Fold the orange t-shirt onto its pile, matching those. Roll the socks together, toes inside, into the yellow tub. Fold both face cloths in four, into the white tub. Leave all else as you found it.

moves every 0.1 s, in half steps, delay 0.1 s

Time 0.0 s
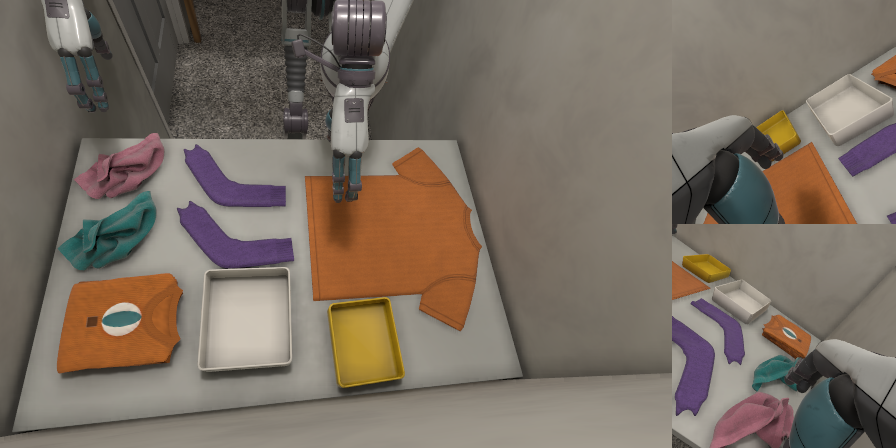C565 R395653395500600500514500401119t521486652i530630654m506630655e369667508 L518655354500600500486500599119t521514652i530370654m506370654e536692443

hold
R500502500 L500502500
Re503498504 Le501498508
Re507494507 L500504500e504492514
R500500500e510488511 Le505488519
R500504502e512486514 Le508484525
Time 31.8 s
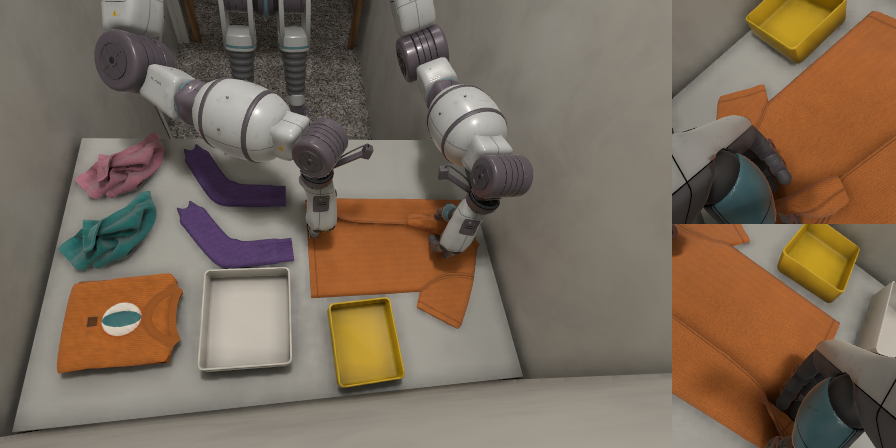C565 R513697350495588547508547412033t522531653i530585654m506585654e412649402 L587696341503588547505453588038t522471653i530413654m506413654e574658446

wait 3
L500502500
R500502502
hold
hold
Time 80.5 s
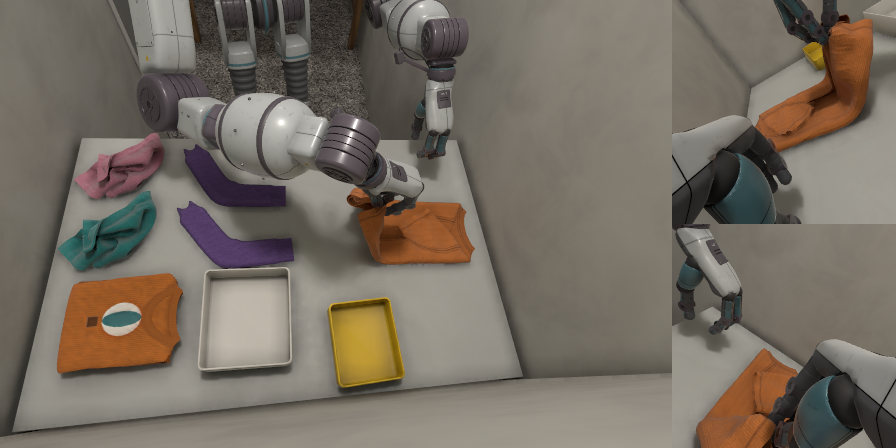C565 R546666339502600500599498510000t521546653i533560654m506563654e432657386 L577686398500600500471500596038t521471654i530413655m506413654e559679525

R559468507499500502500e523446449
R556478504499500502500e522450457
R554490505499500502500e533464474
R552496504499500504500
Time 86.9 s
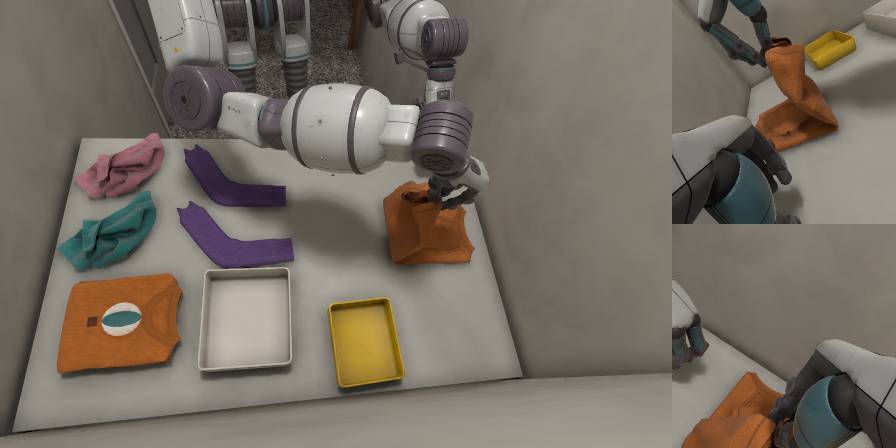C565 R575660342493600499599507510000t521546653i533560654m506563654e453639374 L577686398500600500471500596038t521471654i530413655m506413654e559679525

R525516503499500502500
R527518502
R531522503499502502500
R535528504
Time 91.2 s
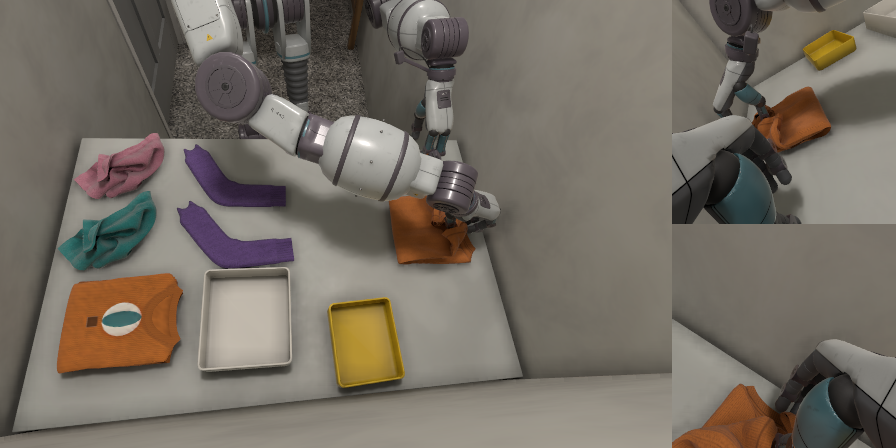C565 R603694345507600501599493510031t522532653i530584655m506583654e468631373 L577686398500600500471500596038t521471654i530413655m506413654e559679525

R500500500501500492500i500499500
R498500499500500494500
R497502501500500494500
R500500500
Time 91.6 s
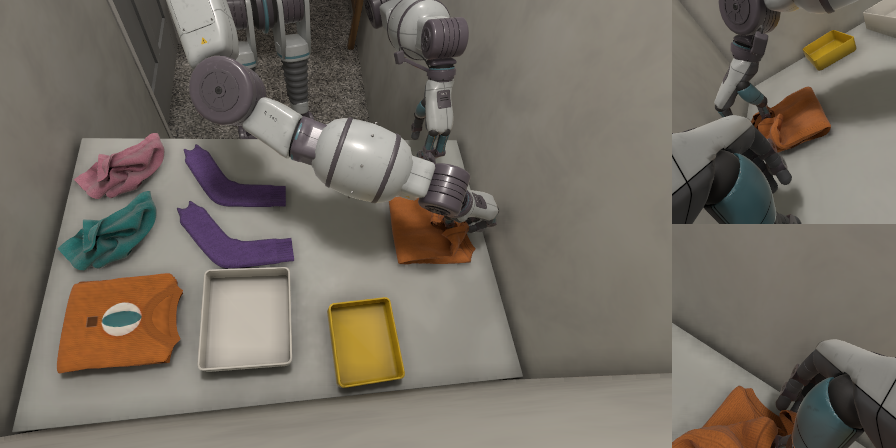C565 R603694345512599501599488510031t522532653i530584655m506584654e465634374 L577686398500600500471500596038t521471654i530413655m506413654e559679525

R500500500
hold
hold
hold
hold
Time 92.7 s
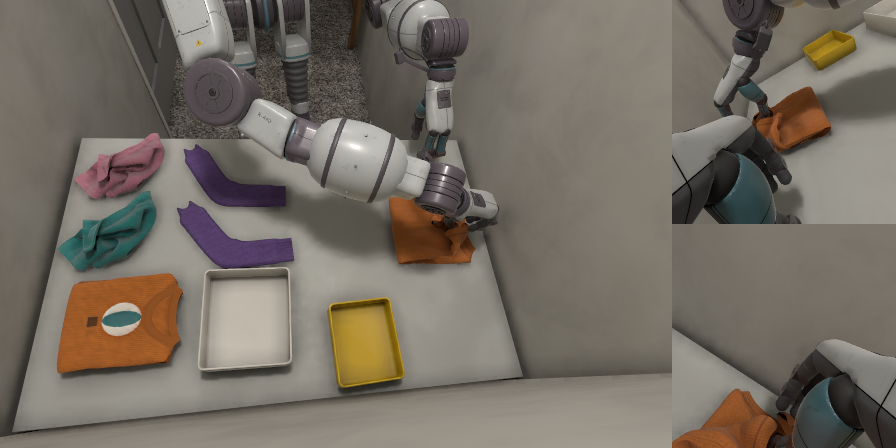C565 R603692345515599501598485510031t522532653i530584655m506584654e462635374 L577686398500600500471500596038t521471654i530413655m506413654e559679525

R492468499502500490500
R492466499502500490500
R492472499503500492500
R494476500502500494500
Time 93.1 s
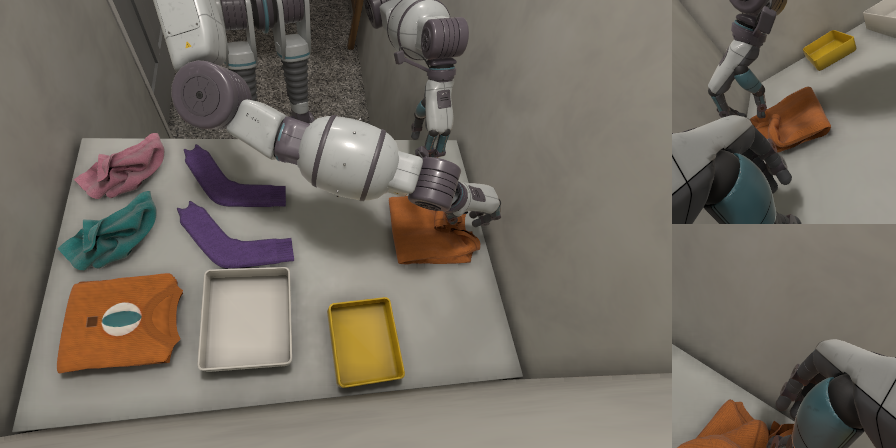C565 R601686345522598502597478510031t522532653i530584655m506584654e457636372 L577686398500600500471500596038t521471654i530413655m506413654e559679525

R496482499500500496500
hold
hold
R500500500
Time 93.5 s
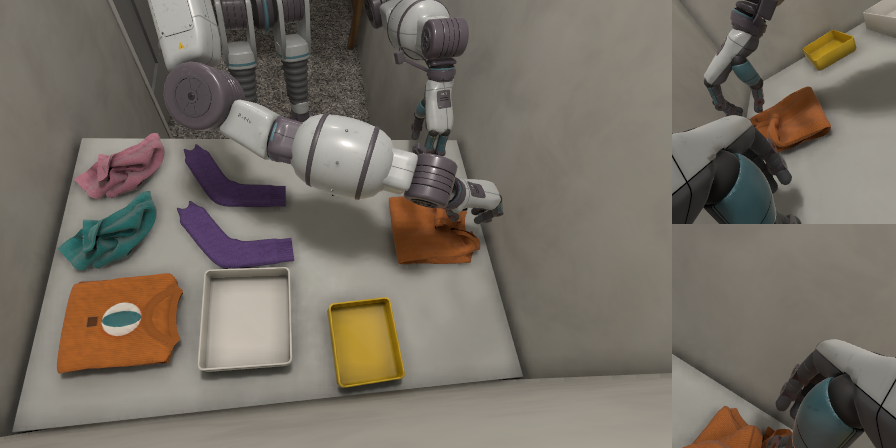C565 R600681344526597502596474509031t522532653i530583655m506584654e454637372 L577686398500600500471500596038t521471654i530413655m506413654e559679525

hold
R498500499
R491500497501498503500e495492492
R481500493500496504500
R477498487499494504500
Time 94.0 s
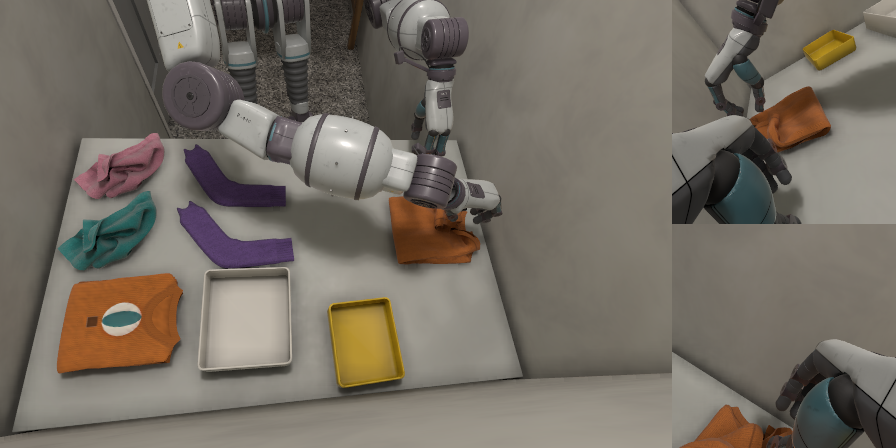C565 R599681344525597502596475510031t522532653i530583655m506584654e454636371 L577686398500600500471500596038t521471654i530413655m506413654e559679525

R476502489500494504500
R476500491500494506500
R476500491499496508500
R474498488497494508500
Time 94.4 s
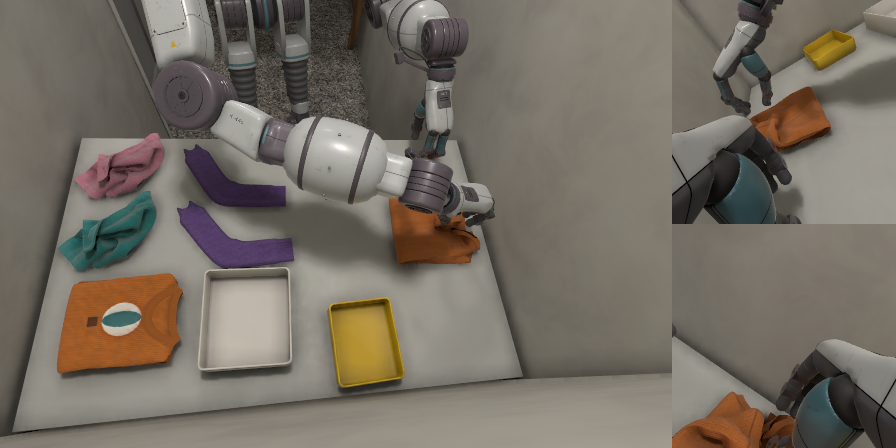C565 R595681342522598503597478514031t522532653i530583655m506584654e451635369 L577686398500600500471500596038t521471654i530413655m506413654e559679525

R473500488499494508500
R471500487499492508500
R470500489499492508500
R470500489498492510500
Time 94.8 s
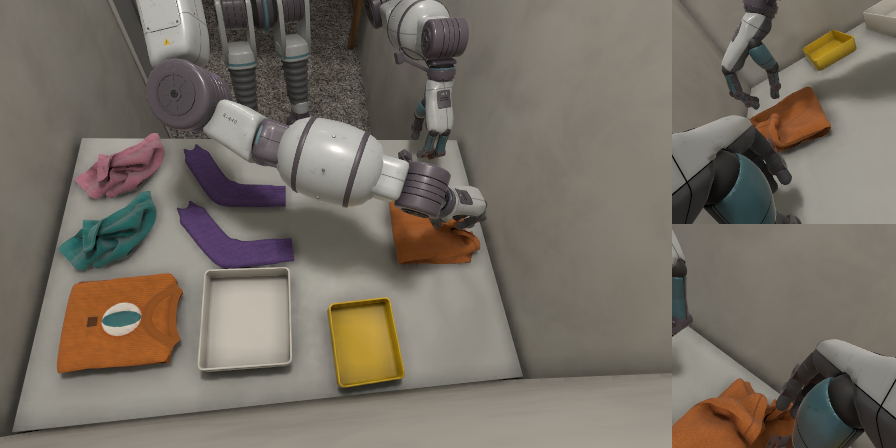C565 R588681339516599502597484519031t522532653i530583655m506584654e449633367 L577686398500600500471500596038t521471654i530413655m506413654e559679525

R471500487498492510500
R471498487498490512500
R471498487498490512500
R472498490498490512500
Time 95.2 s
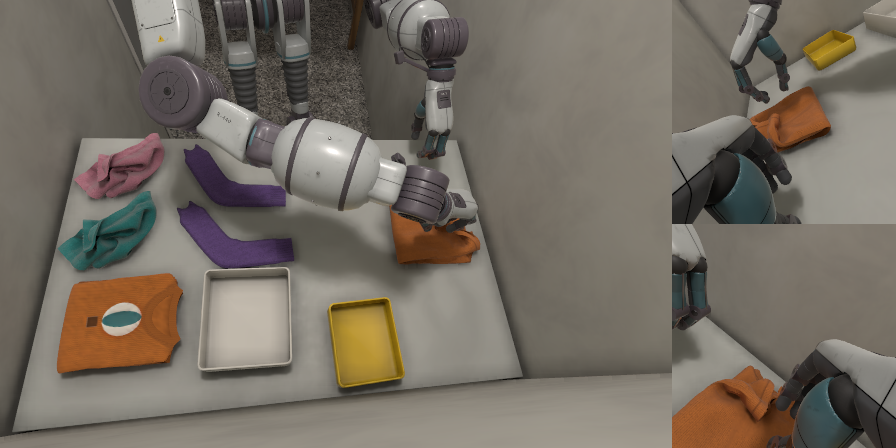C565 R582681337508600501596492526031t522532653i530583655m506584654e447630365 L577686398500600500471500596038t521471654i530413655m506413654e559679525

R471502491497490514500
R474508495497486514500e505478487
R478516496497484514500e510480491
R480536497497484514500e517490500
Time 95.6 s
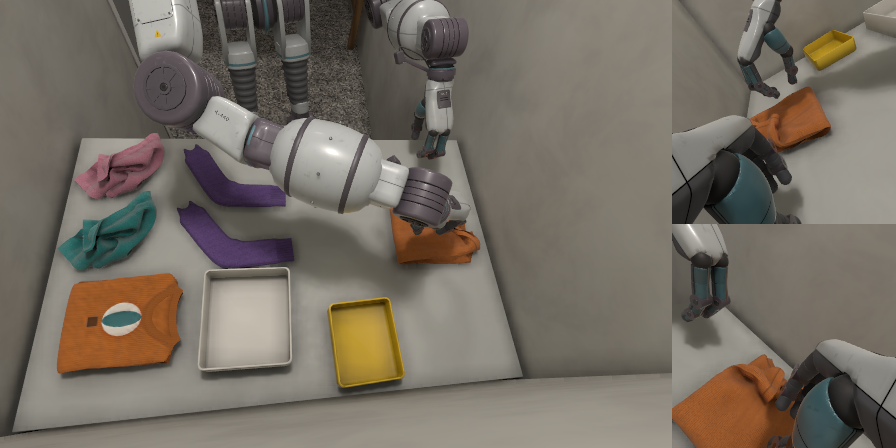C565 R575682335499600499594501534031t522532653i530583655m506584654e447626363 L577686398500600500471500596038t521471654i530413655m506413654e559679525

R484550498495484513500
R494556504497486509500
R507554511497490508500
R522534521
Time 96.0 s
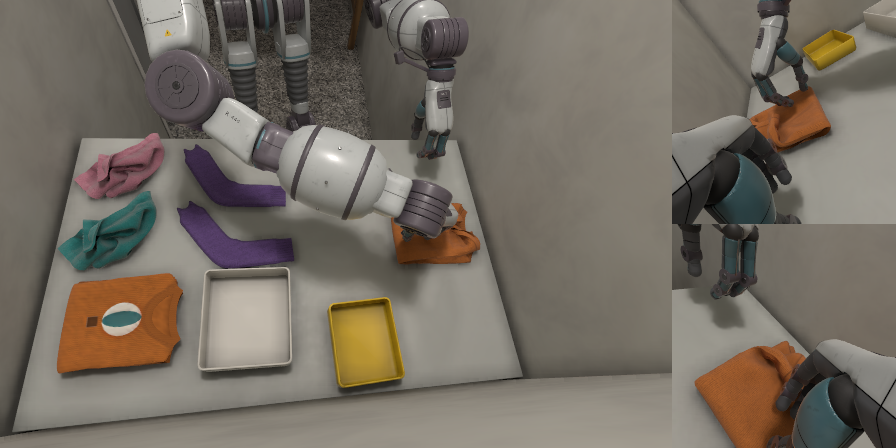C565 R573692335492600496590509543031t522532653i530583655m506584654e451626364 L577686398500600500471500596038t521471654i530413655m506413654e559679525

R530514528
R537500537
R539494540
R540492541
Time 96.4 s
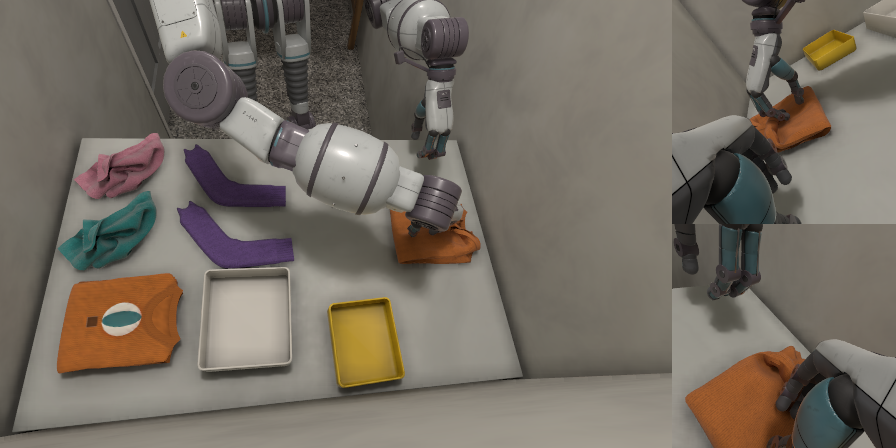C565 R579695341491599496589510544031t522532653i530583655m506584654e457627366 L577686398500600500471500596038t521471654i530413655m506413654e559679525

R539492538e528494506
R538494535
R536492535
R534496534
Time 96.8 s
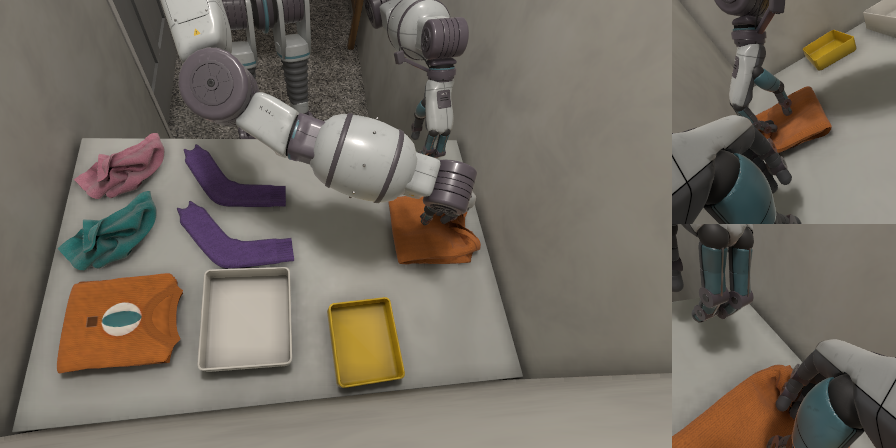C565 R587693349491599495589511544031t522532653i530583655m506584654e463626368 L577686398500600500471500596038t521471654i530413655m506413654e559679525

R535500532
R537504533
R538508531
R531508526e527494508
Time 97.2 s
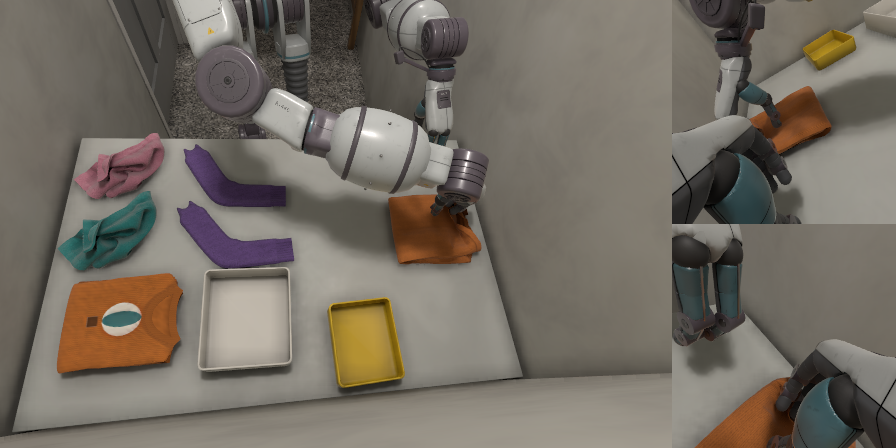C565 R594694356491599496589510544031t522532653i530583655m506584654e469627371 L577686398500600500471500596038t521471654i530413655m506413654e559679525

R520506520e517486500
R511498510e507484492
R503492503e502484490
R499488502
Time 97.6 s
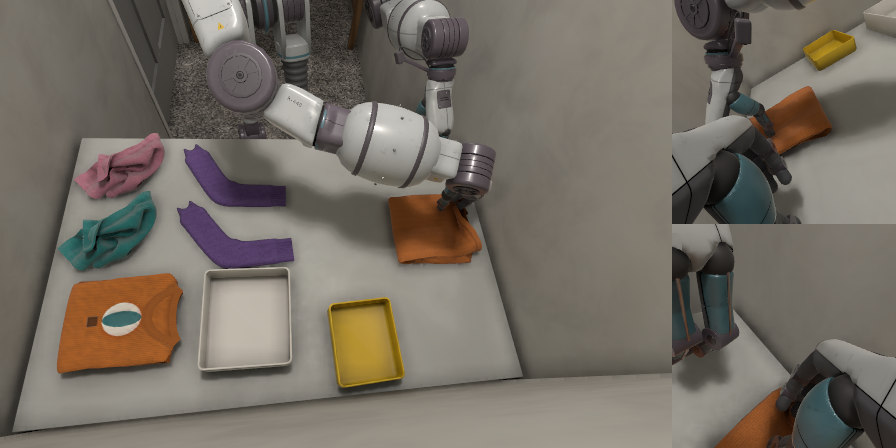C565 R598694360491599495589511544031t522532653i530583655m506584654e473625372 L577686398500600500471500596038t521471654i530413655m506413654e559679525

R499480502
R499476502500498500500
R500474500
R500472500500500500500
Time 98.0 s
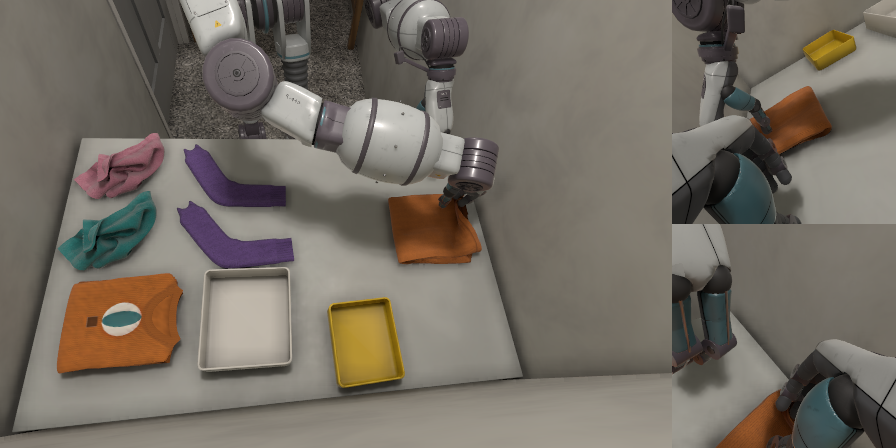C565 R598690360491599495589510545031t522532653i530583655m506584654e472623370 L577686398500600500471500596038t521471654i530413655m506413654e559679525

R500472500
R500472500
R500474500
R500482500
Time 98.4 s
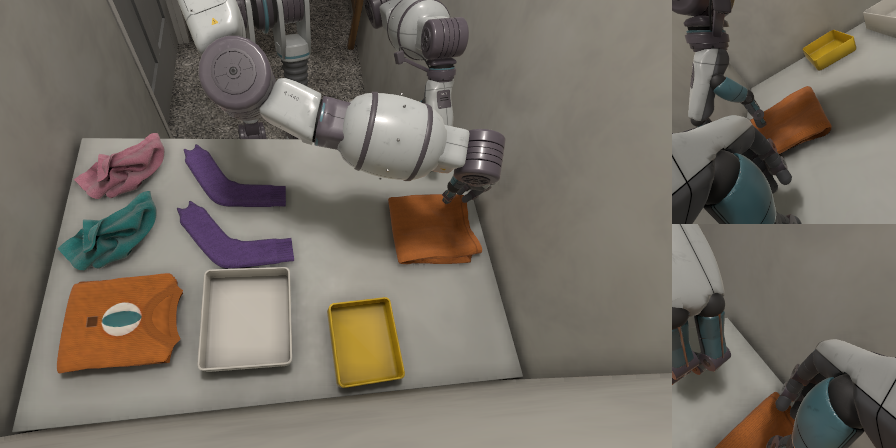C565 R598685360491599495589510545031t522532653i530583655m506584654e472621368 L577686398500600500471500596038t521471654i530413655m506413654e559679525

hold
hold
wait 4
R499502502500502500500
R497502503501506503500
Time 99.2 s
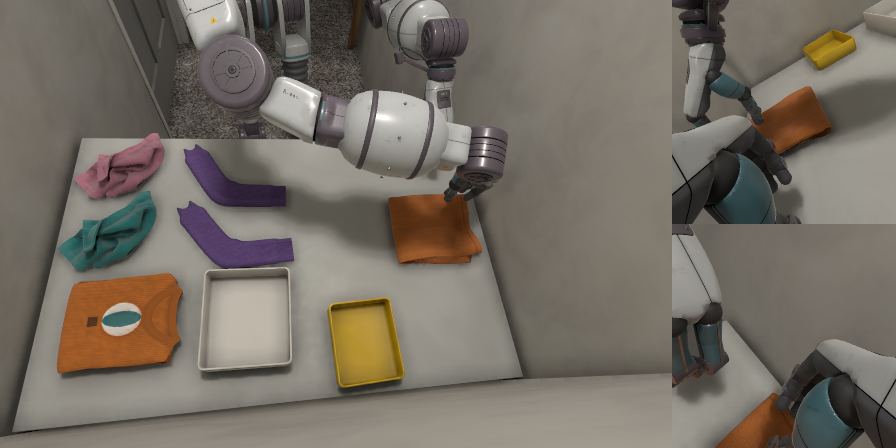C565 R598683360491599495589510545031t522532653i530583655m506584654e472620368 L577686398500600500471500596038t521471654i530413655m506413654e559679525

R492504505500510504500e492518505
R488502504500516506500e490530511
R483506505502522507500e485540518
R481502499500528506500e482542519
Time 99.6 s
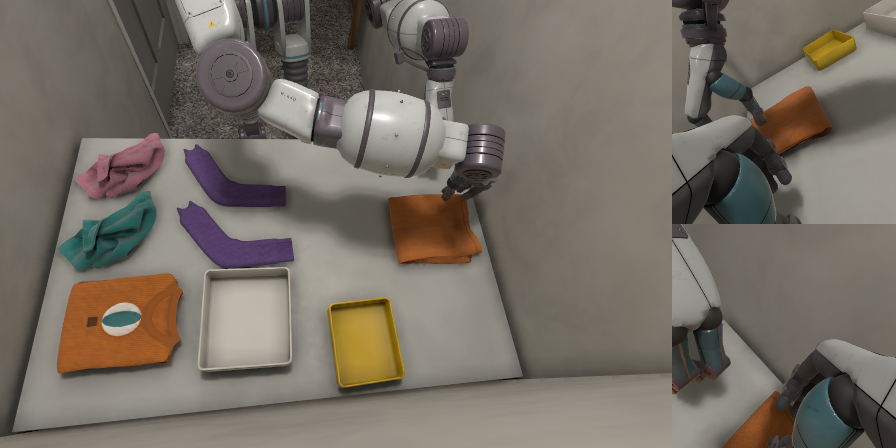C565 R596684361488599497591513538031t522532653i530583655m506584654e470623369 L577686398500600500471500596038t521471654i530413655m506413654e559679525

R476502495499534508500e478550524
R472504490499542508500e477558528
R466500481499550508500e474560531
R460498470498556506500e470560534
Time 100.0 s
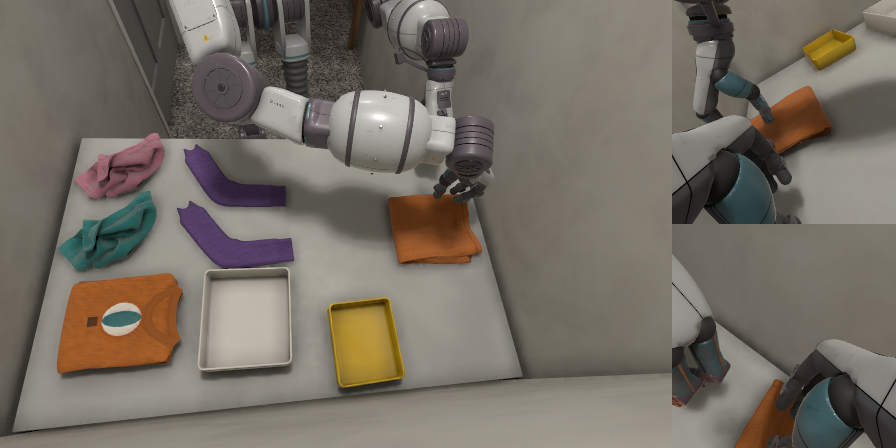C565 R592684360483599500597517520031t522532653i530583655m506584654e466633374 L577686398500600500471500596038t521471654i530413655m506413654e559679525

R453498461496560505500e468562539
R441500451496566505500e468562541
R433498443497572503500e467562543
R425500438495574502500e466558545
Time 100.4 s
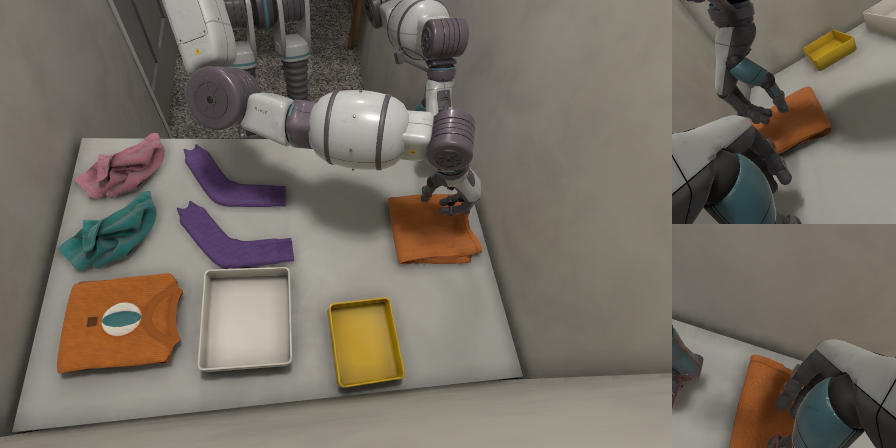C565 R584683354481598507596520480031t522532653i530583655m506584654e460646381 L577686398500600500471500596038t521471654i530413655m506413654e559679525

R419500436493574502500e466554545
R413500436494574500500e469548544
R410500439494570500500e470544542
R409500445492564499500e471538538
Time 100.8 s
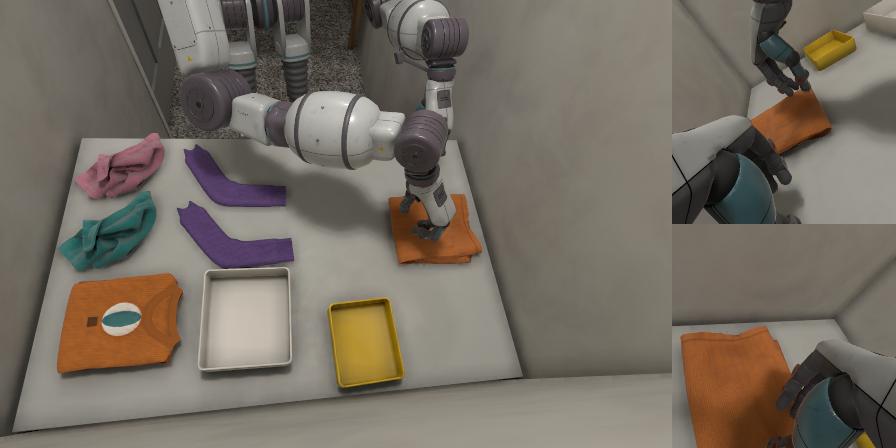C565 R566683340487598515568520429031t522532653i530583655m506584654e453657390 L577686398499600500471500596038t521471654i530413655m506413654e559679525

R415500454491558501500e475532533
R425502461494550500500e481526529
R441500470494540500500e485520522
R456502480496528500500e490512515
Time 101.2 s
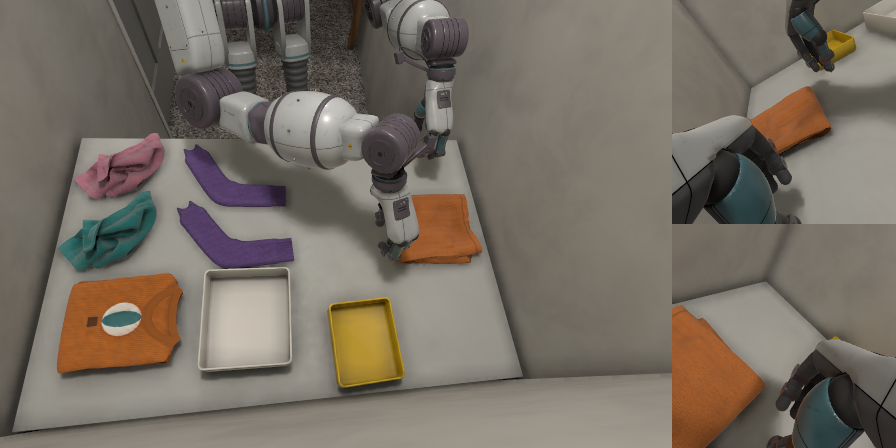C565 R550683330495599515537516408031t522532653i530583655m506584654e447664398 L577686398500600500471500596038t521471654i530413655m506413654e559679525

R476502489497516501500e495506509
R491500497e499500502
R498500499e501500498
hold
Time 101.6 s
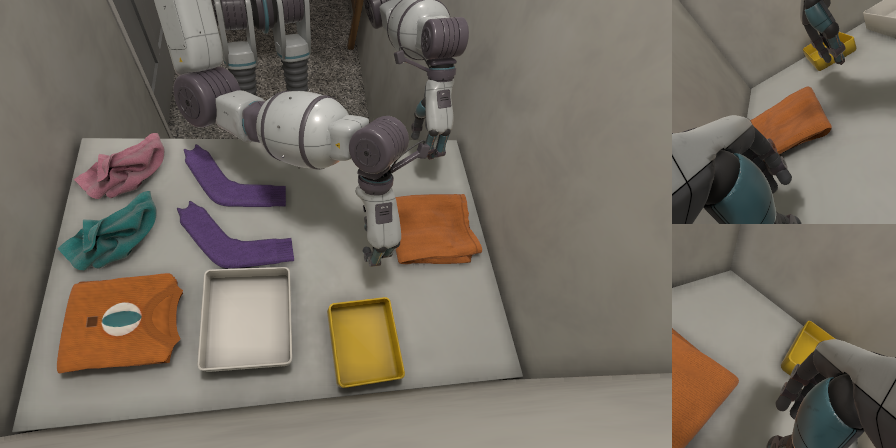C565 R542684326498599514520514403031t522532653i530583655m506584654e445666400 L577686398500600500471500596038t521471654i530413655m506413654e559679525

hold
hold
hold
hold
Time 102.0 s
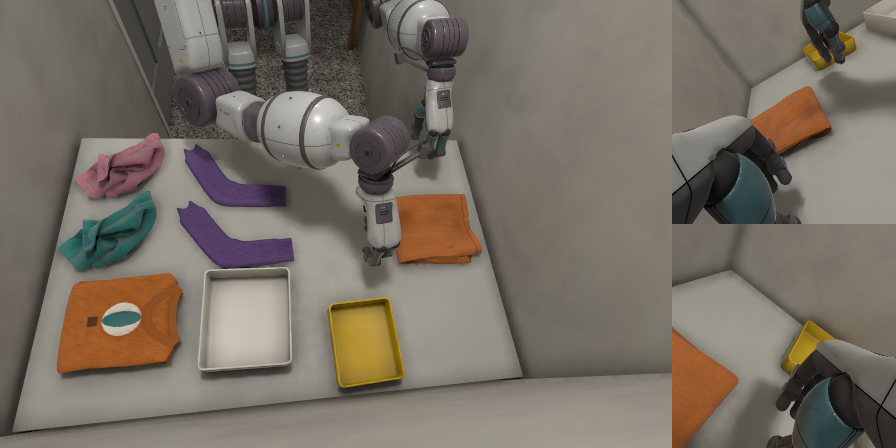C565 R542684326498599514520514403031t522532653i530583655m506584654e445666400 L577686398500600500471500596038t521471654i530413655m506413654e559679525

L504502495
L507504486
L513506475503500499500e502504471
L520510465e503506458
L525510456e502506448
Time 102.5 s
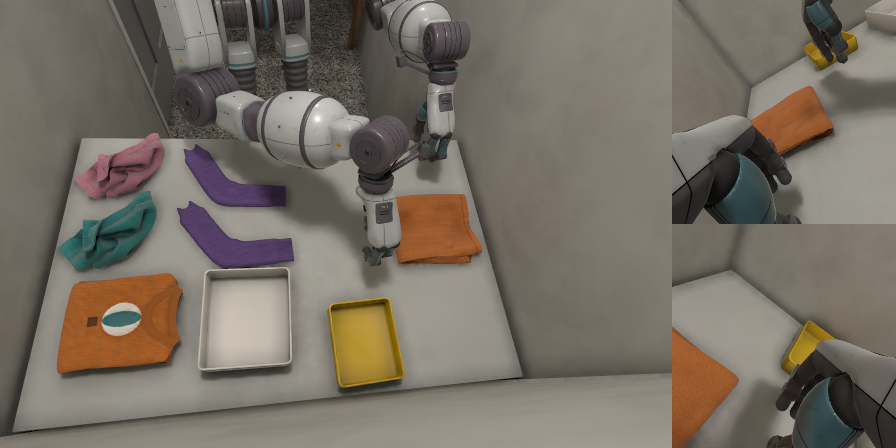C565 R542684326497599514520514403031t522532653i530583655m506584654e445666400 L578687395500600501471499596038t521471654i530413655m506413654e560680522

R500502500 L528514446502500501500e505506440
L531510439504498501500e507504428
L532508431504500500500e508502420
L532508424504500500500e508500415
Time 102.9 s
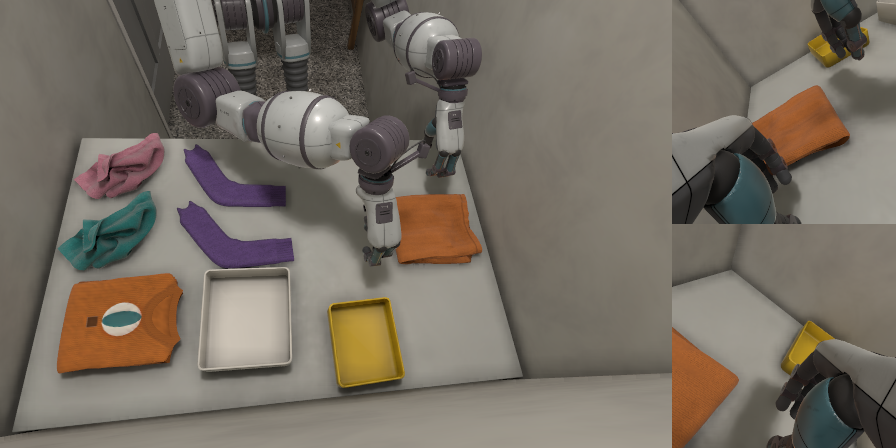C565 R542684326497599514520514403031t522532653i530583655m506584654e445666400 L583689386499600502471498596038t521471654i530413655m506413654e561681509

L532506420504502501500e507496411
L531502416504502501500e509492407
L529498415504502501500e508488405
L526494414504504501500e508484405
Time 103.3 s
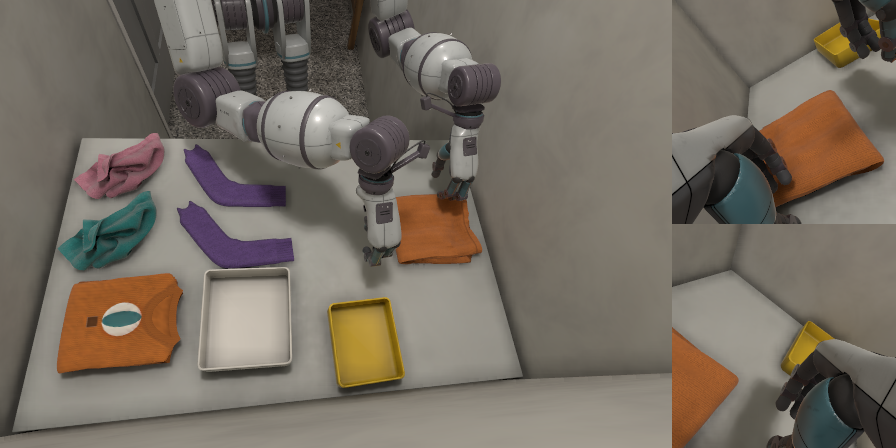C565 R542684326497599514520514403031t522532653i530583655m506584654e445666400 L590690371499600506472494596038t521471654i530413655m506413654e563680491

L523488415502504501500e507478407
L520484418503504499500e505476410
L516484423504504500500e506474415
L514482428504504501500e506472421
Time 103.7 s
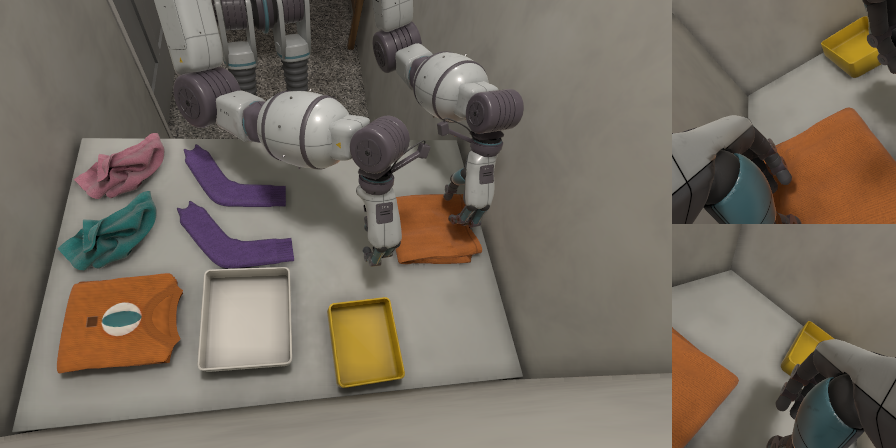C565 R542684326497599514520514403031t522532653i530583655m506584654e445666400 L595689353497600509474490596038t521471654i530413655m506413654e564676471

L509480435502504501500e504472431
L506480443502506501500e503474441
L505484453e504476450
L504484461500504500500e502480460
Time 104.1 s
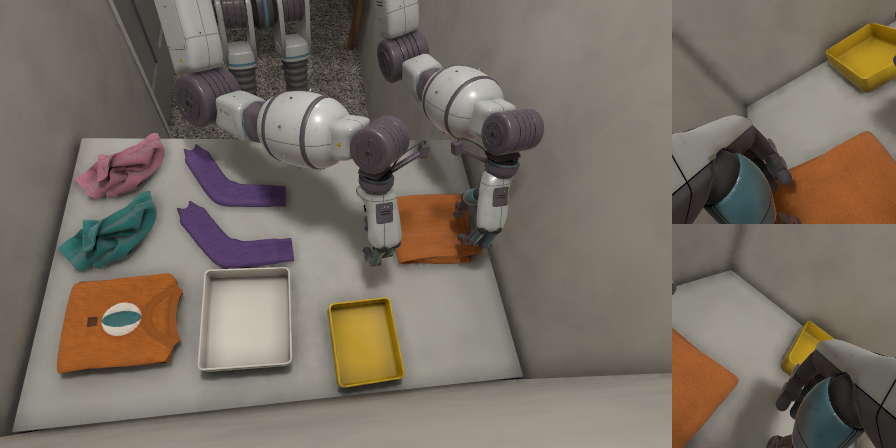C565 R542684326497599514520514403031t522532653i530583655m506584654e445666400 L598686339497599512477487597038t521471654i530413655m506413654e565670456

L502486471
L501492481500502500500
hold
hold
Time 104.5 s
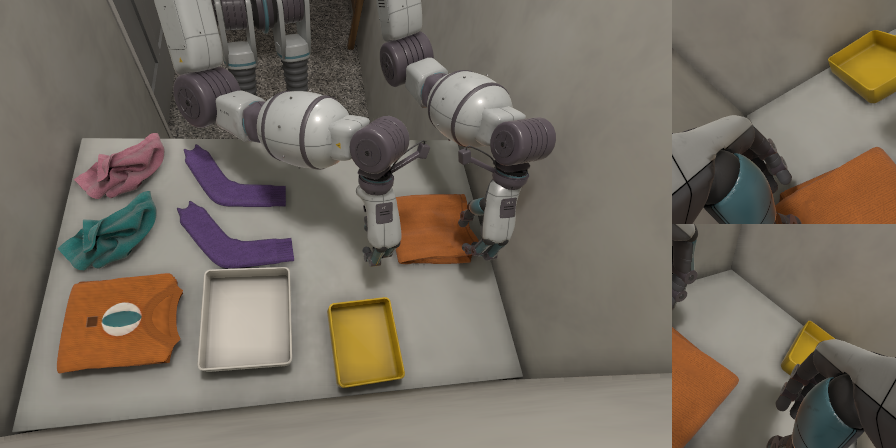C565 R542684326497599514520514403031t522532653i530583655m506584654e445666400 L598683331497599514480486597038t521471654i530413655m506413654e566666449

hold
hold
R502500501
R505500504 L504500506500498500500 B501500499
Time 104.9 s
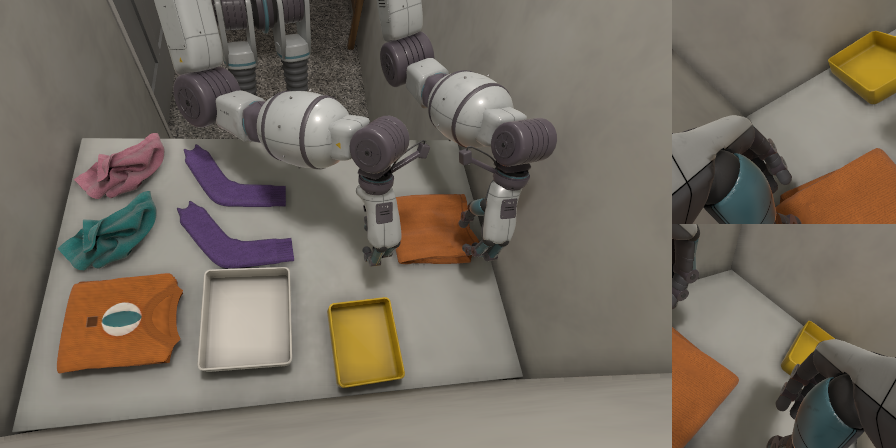C565 R542684326498599514520514403031t522532653i530583655m506584654e445666400 L598682331497599513480486597038t521471654i530413655m506413654e566666449

R512500509500498500500 L512500513 B501500495
R520500514500496500500 L520500520500496500500 B502500491
R527500518500494500500 L526500529500494500500 B503500488
R534500523500494500500 L532500537500494500500 B504499485
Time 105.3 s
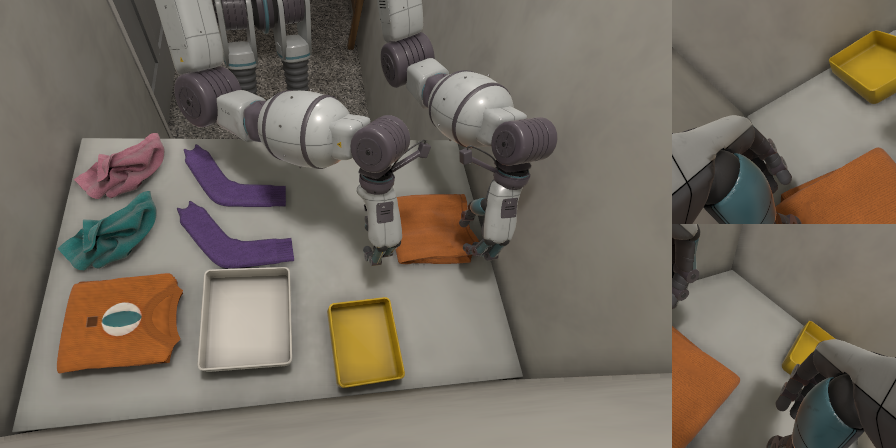C565 R543684327498599514520514403031t522532653i530583655m506584654e446666401 L599682332497599513480486597038t521471654i530413655m506413654e567667449

R540500526500492500500 L539500541500494500500 B505499482
R544500532500492500500 L543502548502492501500 B505499480
R546500534500490500500 L546502553502490501500 B506500478
R550502536500490500500 L548500554500490500500 B506500477
